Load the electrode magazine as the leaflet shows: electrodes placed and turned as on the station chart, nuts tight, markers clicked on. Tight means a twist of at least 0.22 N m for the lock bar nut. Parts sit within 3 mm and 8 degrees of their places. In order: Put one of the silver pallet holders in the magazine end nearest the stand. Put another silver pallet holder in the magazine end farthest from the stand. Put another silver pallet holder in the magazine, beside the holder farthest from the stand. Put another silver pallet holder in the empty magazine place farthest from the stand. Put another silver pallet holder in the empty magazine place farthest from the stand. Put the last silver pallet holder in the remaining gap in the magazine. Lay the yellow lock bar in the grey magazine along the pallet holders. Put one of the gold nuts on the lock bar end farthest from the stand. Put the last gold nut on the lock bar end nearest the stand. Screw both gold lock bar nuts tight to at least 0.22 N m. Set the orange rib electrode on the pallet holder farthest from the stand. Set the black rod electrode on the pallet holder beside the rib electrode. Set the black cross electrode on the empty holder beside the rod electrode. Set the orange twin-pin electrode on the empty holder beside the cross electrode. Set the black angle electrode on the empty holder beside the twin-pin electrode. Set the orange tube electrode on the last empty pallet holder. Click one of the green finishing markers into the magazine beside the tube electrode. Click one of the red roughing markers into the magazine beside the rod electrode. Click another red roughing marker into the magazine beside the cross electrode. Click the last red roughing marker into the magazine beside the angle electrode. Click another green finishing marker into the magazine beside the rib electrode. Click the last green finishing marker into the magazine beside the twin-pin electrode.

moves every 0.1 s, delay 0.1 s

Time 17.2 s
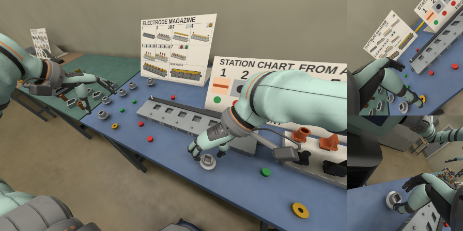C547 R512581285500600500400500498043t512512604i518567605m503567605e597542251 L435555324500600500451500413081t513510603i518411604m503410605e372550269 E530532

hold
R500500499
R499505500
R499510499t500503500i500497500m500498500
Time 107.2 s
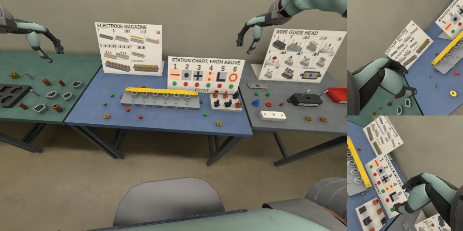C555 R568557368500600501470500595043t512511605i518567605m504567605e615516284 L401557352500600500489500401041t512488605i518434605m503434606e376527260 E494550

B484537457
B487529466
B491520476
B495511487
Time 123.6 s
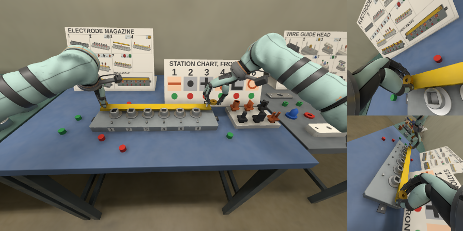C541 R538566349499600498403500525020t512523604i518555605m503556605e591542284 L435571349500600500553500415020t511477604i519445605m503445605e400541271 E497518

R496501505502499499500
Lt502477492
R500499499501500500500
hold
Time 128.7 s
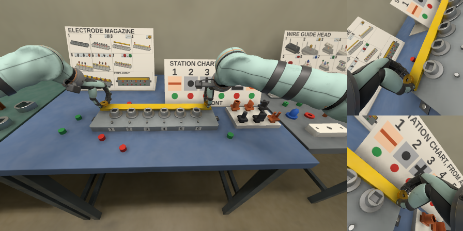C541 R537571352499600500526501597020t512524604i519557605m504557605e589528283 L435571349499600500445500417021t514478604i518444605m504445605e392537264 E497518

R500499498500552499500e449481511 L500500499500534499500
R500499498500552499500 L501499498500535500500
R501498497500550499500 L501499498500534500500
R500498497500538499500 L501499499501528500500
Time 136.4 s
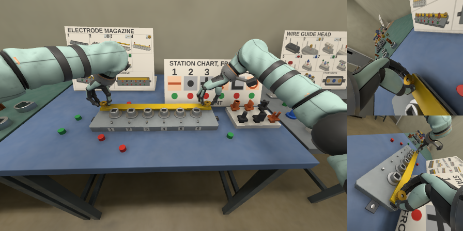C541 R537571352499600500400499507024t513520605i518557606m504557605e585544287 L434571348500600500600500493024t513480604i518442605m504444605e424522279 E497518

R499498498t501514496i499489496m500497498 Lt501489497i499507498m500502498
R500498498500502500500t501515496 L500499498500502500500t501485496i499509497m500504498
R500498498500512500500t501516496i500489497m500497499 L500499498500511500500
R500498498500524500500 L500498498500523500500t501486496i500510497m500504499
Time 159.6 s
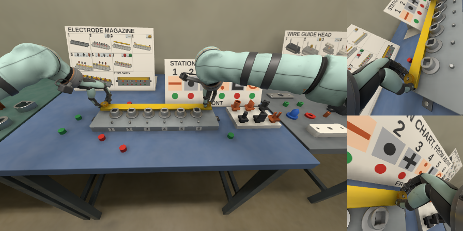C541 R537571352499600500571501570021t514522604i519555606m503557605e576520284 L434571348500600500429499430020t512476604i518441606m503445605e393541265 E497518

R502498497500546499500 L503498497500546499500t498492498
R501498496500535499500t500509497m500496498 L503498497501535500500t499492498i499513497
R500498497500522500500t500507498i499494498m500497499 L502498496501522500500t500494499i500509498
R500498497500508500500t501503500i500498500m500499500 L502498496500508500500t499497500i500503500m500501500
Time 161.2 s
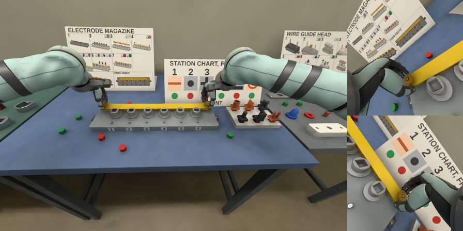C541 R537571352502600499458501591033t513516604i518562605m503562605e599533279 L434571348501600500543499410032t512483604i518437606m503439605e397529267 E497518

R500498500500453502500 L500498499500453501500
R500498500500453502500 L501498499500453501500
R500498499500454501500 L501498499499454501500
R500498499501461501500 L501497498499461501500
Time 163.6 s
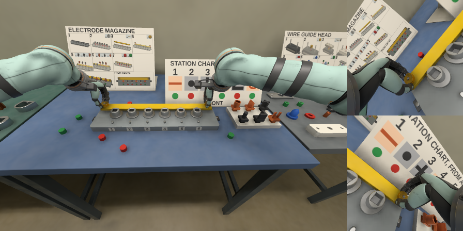C541 R537571352499600499525501597020t515524604i518555604m503558606e590524281 L434571348499600499475499403019t511476604i517441605m503447604e391535262 E497518

R503498498500548499500t499507498i500495499m500492497 L504498498500547499500
R503498497500547499500e451487509 L504497497500548499500t501494499i500510498m500501500
R502498497500547499500t501509498m500493498 L503498497500548499500i500511497
R501497497500546499500 L503498497500546500500
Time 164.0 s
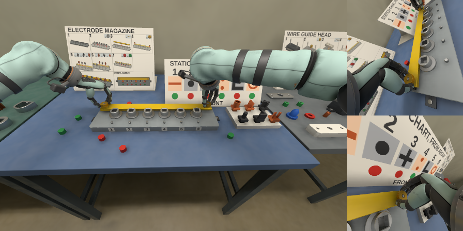C541 R537572352500600499583501556021t512521604i519556605m503555605e571518285 L434571349500600500417500444021t513477604i517442606m503445605e396542268 E497518

R500497498501536499500 L501499497501536500500t498492498i500508498
R500498499500522500500t503508498i499495499m500498499 L501499497500523500500t498493499i500506499m501503499
R500498497500507500500t501503500i500499500m500499500 L501498497500508501500t500498500i500502500m500501500
R500498497500493500500t500499500i500501500m500500499 L501498498500494501500t500501500i500499500m500499500
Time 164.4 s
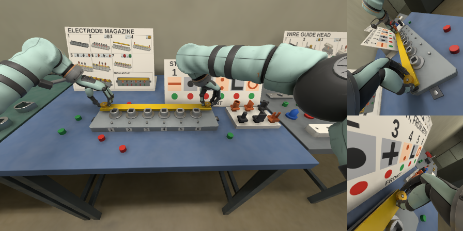C541 R537571352500600500597500524022t511522604i519556605m503556605e559519286 L434571348501600500403501477022t513478605i518443606m503445606e404543274 E497518

R500499497500474500500t500498500i500501500m500501500 L500498498500480501500t500501500i500498500m500499500
R501499498500457500500t500497500i500501500 L500499498500471500500t500502500i500498500m500498500
R500498498500450500500t500497500i500502500m500502500 L501499498500467500500t500502500i500498500m500498500e478495483
R500499499500449501500t500496500i500503500m500503500 L501498498500465500500t500504500i500496500m500495500
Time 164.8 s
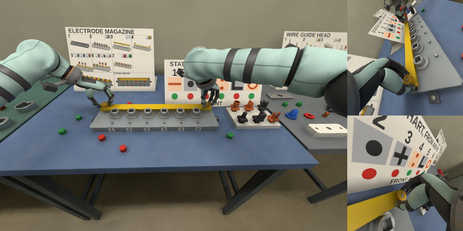C541 R537571352500600500576500565026t511519604i519559605m503557605e570518285 L434572349500600500415500447026t513480605i518440606m503442606e398543270 E497518

R501499499500449501500i500503500m500503500 L500498499500465499500i500497500m500495499
R501498499500449501500i500502500 L500497499501466499500i500499500
R501498499500449501500t501500500m500502500e533521491 L501498498501466500500t499501500m501499500
R502499499500449501500i499500500 L501498498500466500500
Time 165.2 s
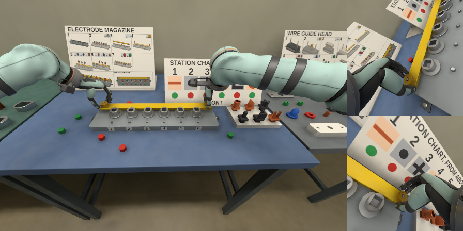C541 R536571352501600500508500600032t511516604i519562605m503561605e591525281 L434571348500600500453500412033t513483605i518437606m503437605e391537263 E497518

R502499499500449501500t501500500 L501498499500466500500
R501500500499449501500t501500500 L501499500500466500500m500501500
R501499500499449501500 L501498499500466500500
R500499499499450502500 L500498499500466500500
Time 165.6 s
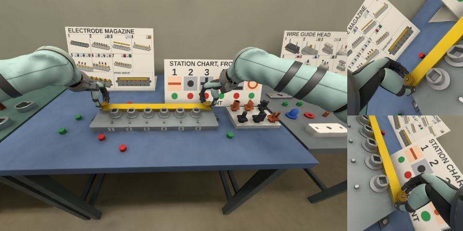C541 R537571352502600500436501577032t512517604i518562605m503562605e599534279 L434571349500600500504500400033t513483605i518438606m504438606e391532263 E497518

R500499499500458502500 L500498499500468500500
R499499499500469501500 L500498498500472500500
R499498498500480500500 L500497497500481501500
R500497497500488500500 L498497497500488501500
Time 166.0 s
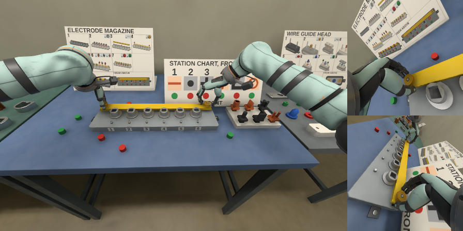C541 R536571352500600500404500527032t512517604i518562605m503562605e592541284 L434571348500600500548500413033t513483605i518438606m503438605e398528267 E497518

R500497497500494500500 L499497498500494500500
hold
hold
hold
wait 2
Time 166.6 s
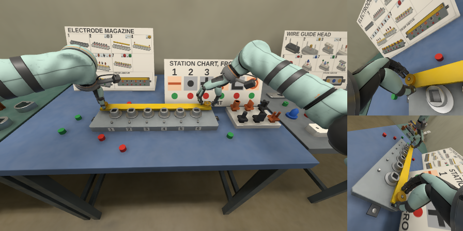C541 R537571352500600500402500522032t512517604i518562605m503562605e590541284 L434571348500600500553500415033t513483605i518438606m503438605e399527268 E497518

L501499499
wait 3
Rt501502500i500498500m500499500 Lt500499500i500502500m500502500
R500499499t501507499i500495499m500498499 L500498499
Rt500505500i500495500m500495500 Lt500494500i500507500m500506500
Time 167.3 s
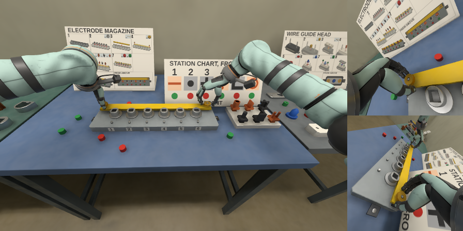C541 R537571352500600500403500522029t513519604i518560605m503561605e590541284 L434571348500600500553500415031t513483605i518439606m503439605e399527268 E497518

Rt500508500i500495500m500490500 Lt500489500i500507500
Rt500498500i500496500m500496500 Lt500494500i500507500m500506500
Ri499500500m500495500 Lt500500499i500502499m500506499
Rt501509498i499495499m501498499 L500498499t500496499i500506499m500501500
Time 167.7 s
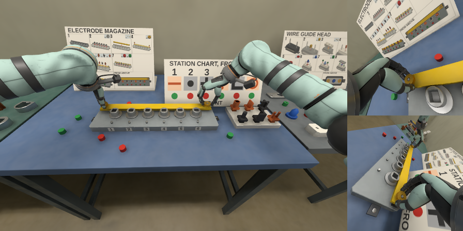C541 R536571352500600500402500522024t513519604i518556605m503555605e590541285 L434571348500600500553500415022t512479605i518442606m503446606e399527268 E497518

Rt502522494i499487496m501494497 Lt501484496i499512497m500502499
Rt503529490i500482494m501491496 Lt503472490i499519493m500506497
Rm500491496 Lt504466484i498524490m500509495
Rt503528490i499482493m500490496 Lt505468485m501509496
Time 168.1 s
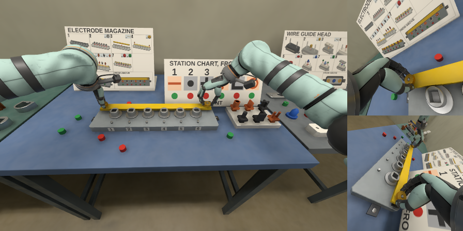C541 R537571352500600500402500522020t513522604i519554605m504554605e590541284 L434571348500600500553500415019t511476605i518443606m503447605e399527268 E497518

Rt503528489 Lt506469487m501507497
Rt503529489 Lt506469486
Rt504529488m501490496 Lt504469486
Rt504531487i498482492m501489496 Lt504470488i504523492
Lt503472488m500506498
Li504522492m500505498
Lt503473489i504521492
R500498498500502500500 L501498499500502500500t503474490i504520493m501504499
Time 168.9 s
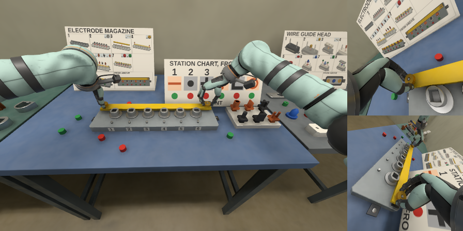C541 R537571352500600500403500522019t513522604i520553605m504554605e590541284 L434571348500600500553500415018t512476605i513444606m503448604e399527268 E497518

R500498499500505500500 L501498500500505500500t502475490m501503499
R500498499500507500500 L502498500500507500500t502476491i501519494
R500499499500507500500t505530487i496484493 L503498500500508500500t502477491i500518494m500501499
R500499499500507500500 L503498500500508499500t502477492i499518494m500501500
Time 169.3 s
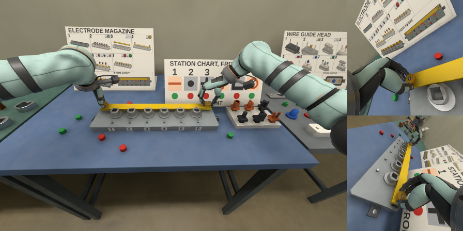C541 R537571352500600500404500530019t511522604i520552604m504554605e592541284 L433571348499600500547500412017t511476604i518443606m504449604e398528268 E497518

R500498499500508500500t507530488i497484494 L502498500500508499500t503478492
R501499500500508500500 L502498500500508500500
R501499501500508501500e502496498 L502499500500508500500
R501499500500508500500 L502499500500508499500m500501499
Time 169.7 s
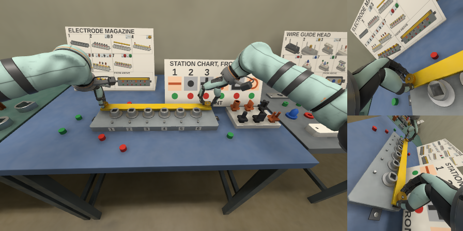C541 R536571352500600500408500539020t510521604i517553605m504554605e595540283 L434571349499600500537500407018t512476604i517443606m503449604e396529267 E497518

R501499500500508500500 L502499500500508500500
R502499501500508500500t510530488i500485494m500490495 L502499500500508500500t501478492
R502499501500509500500 L502498500500508499500t500477491i500520493
R502499501500509500500 L502499500500508499500t500476491
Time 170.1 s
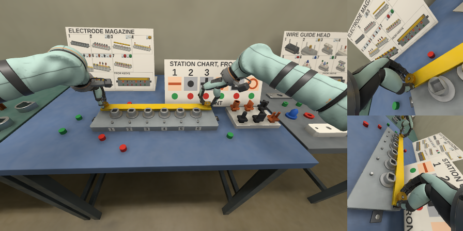C541 R536571352500600500412500548020t509521604i518553605m503554605e596539282 L434571349500600500528500404018t513476605i517443606m503449604e395530266 E497518

R502499501500508500500 L503499500500508500500t500475491
R502499501501508500500 L504499500500508500500i499521493m500502500
R504499502501509500500t498528488i498484494m501486495 L504498500500508500500t506478492
R506498502500508500500t494517492m501489496 L505498500500508500500
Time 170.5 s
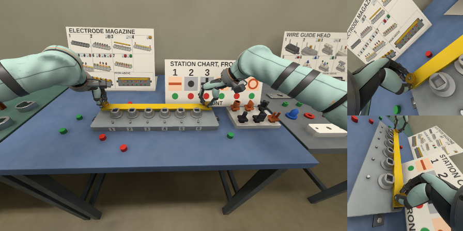C541 R536571352500600500418500558002t523536600i518548603m503553604e598538281 L434571349500600500517500401015t509474604i518443606m503450604e394532265 E497518

R507498500500508500500t493507497m501491497 L506498498500508500500t509484494i499517494m501502499
R507498499500508500500t493503500i501488496m501493498 L506498498500508500500t510487496i500514495m501501499
R508498499500508500500t493500501i502490497 L506498498500508500500t509489497m500499500
R508498499501508500500t492496502i501493498m500495498 L506498498500508499500t509489497i500513496
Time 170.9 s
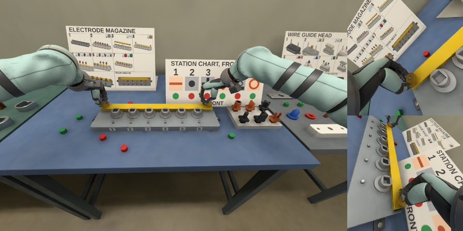C541 R536571352500600499426500568000t522544598i516547604m504549605e600536279 L434571349500600500504500400010t507471603i518445606m504452603e393532263 E497518

R508499499501508500500t491493504i500496499m500496499 L507498498500508499500t509490497
R508499498500508500500t491491504i500498499m500497499 L508498498500508500500i499512496e501501501
R508499499500508500500t491489504i501499499m500497499 L508498498500508500500m500499500
R508500499500508499500t491487505i501500500m500497499 L508498498500509500500i500513496
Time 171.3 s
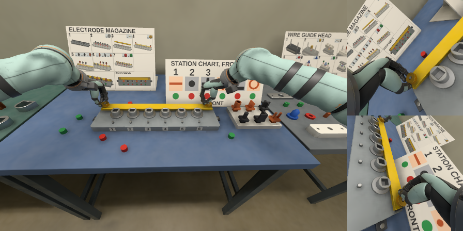C541 R536571352499600500434500576000t523543599i517548604m504551606e601535279 L434571349500600500494500400012t508472603i517444606m503450603e393532262 E497518

R508500499500508499500t490486505 L508499498500509500500t509487496i500516495m501500500
R509500499500508500500m500497499 L508498498500508499500t509485495i500517494m500501500
R509500499500508500500i499500500 L508498498499508499500t508484495
R509500499500506500500t490486505 L508499498499507500500t508484494m500501499
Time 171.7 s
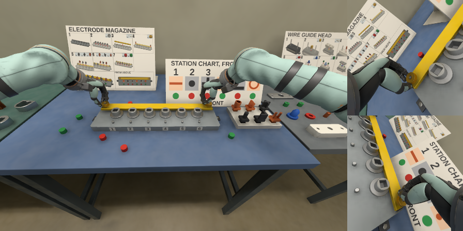C541 R536571352499600500442500582000t523542599i518549605m504552606e601534278 L434571349500600501484501401013t510472604i517444606m504450603e392533262 E497518

hold
Ri501500500 L509498497
Rt490487505 Lt507482494i500518494m500501500
Lt507481493i500519493
R506498499t493487505 L508498497t504490497i501510497
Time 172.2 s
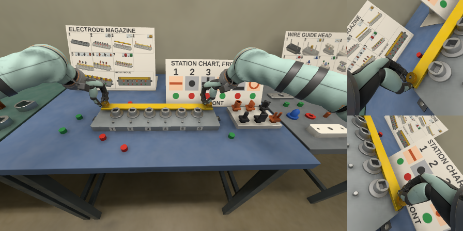C541 R536571352499600500446500584000t523541600i518549605m504553606e601533278 L434571349500600500478500402012t510472604i516444606m504452603e392534262 E497518

R502495499t492486505i500501500m500498499 L506498498500500500500t501500500i501500500m500499500
R500493498500500500500t492487504i500503500m500499499 L507498498t500501500i501499500m500498500
R501493498t492490503m500500499 L508498497t501501500i500499500m500497500
R504492499t492489501i500506500m500504499 L507498497t503500500i500499500m500498500
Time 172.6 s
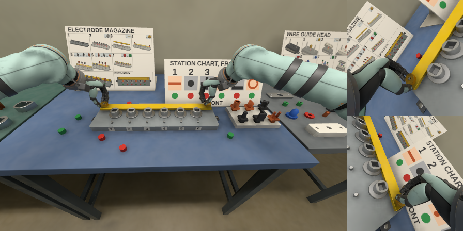C541 R535568352499600500446500584012t517528604i518552605m504552606e599532279 L434571349499600500479500402019t507476604i516442606m503448603e391534262 E497518

R507491500t493485500i500510501m500510500 L506498498t503501500i500498500m501499500
R508493499t497487500i500512501m500511500 Lt505508500i501493499m501491501
Rt500493500i500508500 Lt505510500m501488501
R503498499500493500500 L503498498500493500500t505509500i501497500m500488501
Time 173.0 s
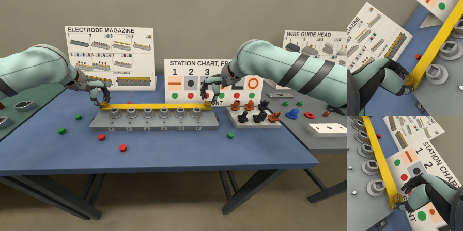C541 R537566352499600500446500584035t511515605i518562606m504562605e599531278 L435571349500600500479500402029t511481604i517437605m504442604e391534262 E497518

R500498499500481500500 L500499499500481500500t501503500m500496501
R500499499500473500500 L499499499500473500500
R500500499500470500500 L500498499500471500500t499498500m500502500
R501499499501470500500 L500498498500470500500
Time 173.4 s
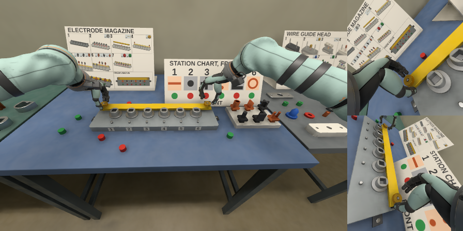C541 R537566352500600499420500560038t512514605i518564605m504564605e597536280 L434571349500600500514499401038t513486604i517436606m504436605e393531264 E497518

R500498499501470500500 L500498498500470500500
R500501498500477500500 L500498498501477501500
R500506498500489499500 L500498499501489501500
R499508498
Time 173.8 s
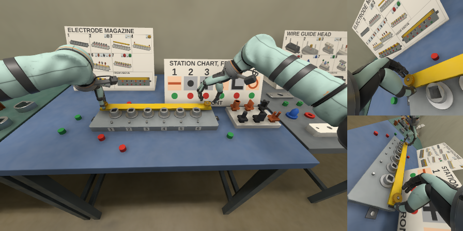C541 R537568352500600500405500531038t512514605i518564605m504564605e592539283 L434571348500600500545500411036t513485604i517436606m504436605e398528267 E497518

R500508498
R500506499e498502500
R500502499
hold
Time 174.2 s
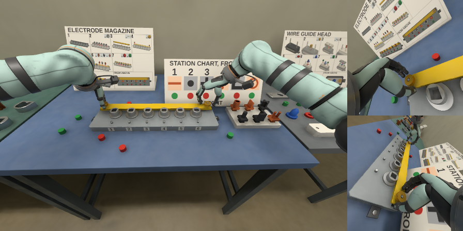C541 R537571352500600500405500531038t512514605i518564605m504564605e592540283 L434571348500600500545500411036t513485604i517436606m504436605e398528267 E497518

hold
Rt501502500 Li500502499
Rt501509499i500496500m500498500 Lt500494499i500506499m500502500
Rt500503500i500498500 Lt500499500i500503500
Rt500507500i500493500m500492500 Lt500494500i500506500m500507500
Rt500509500i500489500m500488500 Lt500490500i500510500m500511500
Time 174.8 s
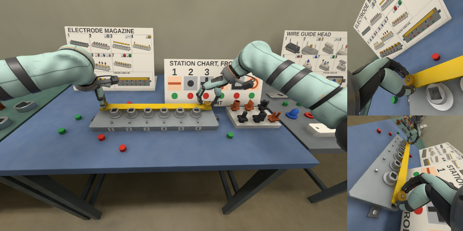C541 R537571352500600500405500531031t513519604i518562605m504563605e592540283 L434571348500600500545500411031t513482604i517440605m504438605e398528267 E497518

Rt500506499i500497500m500499500 Lt500490500i500505500m500510500
R500498498t501516495i499493497m500499498 Lt501495499i500505499m500499500
Rt503527489i499486494m500496496 Lt502483494i499512495m500501497
Rt503528488i499484494m500493497 Lt503476490i499517493m500505496
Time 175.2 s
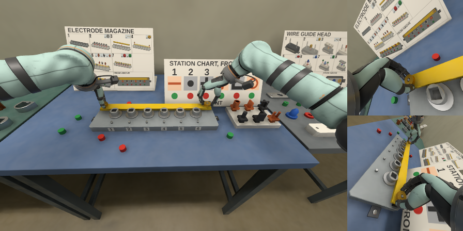C541 R537571352500600500405500531021t513523604i518556605m504557604e592540283 L434571349500600500545500411022t513478604i518443606m504444605e398528267 E497518

Rt504529487i499481493m500491497 Lt502482494i500514495m500504498
Lt503480493i500517495m500507499
hold
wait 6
R499497499500503501500 L500498499499503500500
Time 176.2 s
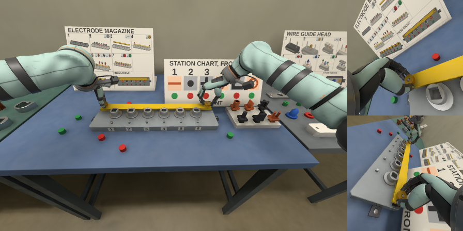C541 R537571352500600500405501531019t513524604i518556604m503556604e593540283 L434571349500600500545501411020t512477604i518443605m503446605e398528267 E497518

R499498500500507501500 L500498499500506500500
R499498500501508500500 L500498499500508500500
R499497499501508500500 L500499499500508500500t503476491i499519493
R499498500500508500500 L500499499500507499500t503474489i499521492m501506497
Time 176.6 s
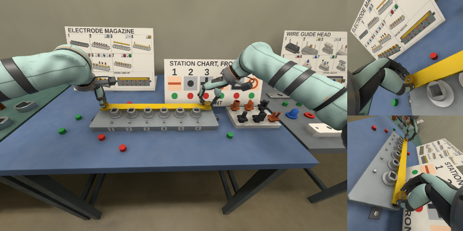C541 R537571352500600500408500540020t511523604i518555604m503556604e595540282 L434571349499600500536500407020t514477604i518443605m503446605e396529267 E497518

R500498500500507500500 L501498499500507499500t503471487i499523491m501507497
R500498500500507500500 L501499499500508500500
R500498501500508501500t508530487 L501499499500508500500t501471487
R500498501500508501500 L502499499500508500500
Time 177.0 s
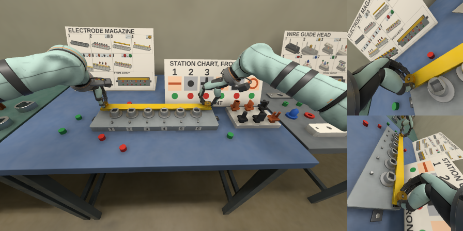C541 R537571352500600500413500550020t509523604i519554604m503556604e597539281 L434571349500600500526500403019t516476604i521444605m504446604e395530266 E497518

R500498500500508500500 L501499500500508500500
R500498500500508500500 L500499500500507500500
R500498500500508500500 L500499499500507500500
R500498500500508500500t510531487 L500499499500508500500
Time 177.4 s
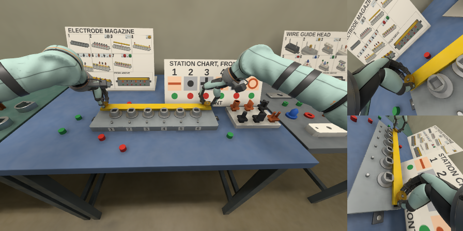C541 R537571352500600500419500559019t508523604i519555604m503556604e598538281 L434571349500600500515500401018t516476604i522445605m504446605e393531265 E497518

R500498500501508500500 L500499499500508499500
R500498499501508500500 L500499499500508500500
R500498499500508500500t512531486m500494498 L500499500500508500500
R500498499500508500500 L501499500500507500500t498472488m501508497
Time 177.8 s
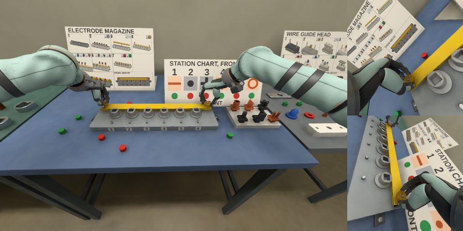C541 R537571352500600500426500567019t508523604i519555604m503555604e599537280 L434571349500600500505500400018t517476604i521445605m503446605e392532264 E497518

R500498499500508500500 L500499499500507500500
R500498499500508500500 L500499499500508500500
R500498500500508500500 L501499499500508500500
R500499500500508500500 L501499499500508500500e501500501
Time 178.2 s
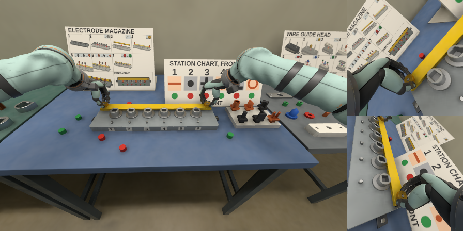C541 R537571352500600500434500575019t512523604i519555604m503555604e600535279 L434571349500600500494500400018t518476604i521445605m503446605e391533263 E497518

R501499500500508500500 L501499499500508499500t496472488
R501499501500508500500 L501499499500508500500
R501499501500508500500 L501499499500508500500
R501499501500508500500 L501499499499508500500
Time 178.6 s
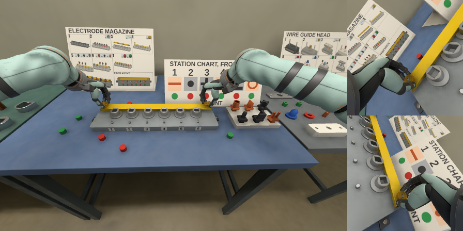C541 R537571352500600500443500583019t512523604i519554604m503556604e600534279 L434571349500600501482501402018t518476604i521445605m503446605e391534263 E497518

R502499501500508500500 L501499499499508500500t495472488i496522491
R502499501500508500500t510530486m501492497 L501499499500509500500
R502499501500508500500 L501499499500508500500
Re497496501 L499499500500505500500t495472488m501511496
